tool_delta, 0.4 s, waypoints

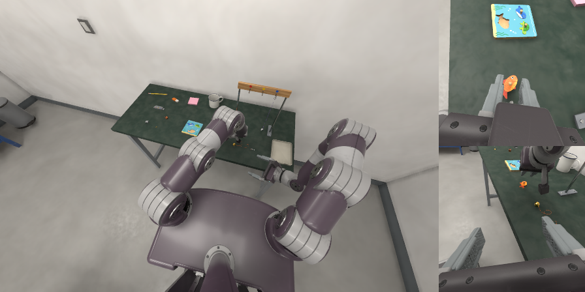R 192 722 320, -67 48 57, 51 -27 82, 94. L -17 777 564, -60 70 40, 57 1 82, 28. Camera 849, 0 85 52, 100 0 0

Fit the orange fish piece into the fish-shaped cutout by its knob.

R500500500500500500500 L484502545
